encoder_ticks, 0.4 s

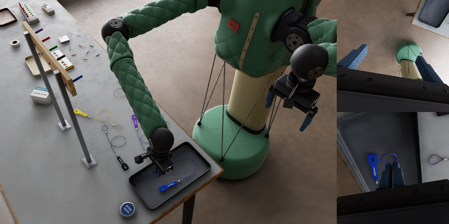R joints 91 9 -104 84 -92 75 -98, 804 167 846, 8 -1 -100, -11 -99 0, 5. L joints -1 117 19 123 121 -89 37, 538 448 1231, 0 0 -100, 0 -100 0, 110. Torso joints 626. Camera 1201 650 1967, -44 -47 -77, -73 68 0
3087,2150,861,3000,998,2903,933,5,2036,3375,2269,3442,3430,1030,2474,110,626

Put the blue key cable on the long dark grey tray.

3060,2149,868,2959,1034,2911,885,0,2038,3374,2268,3443,3430,1029,2474,110,626
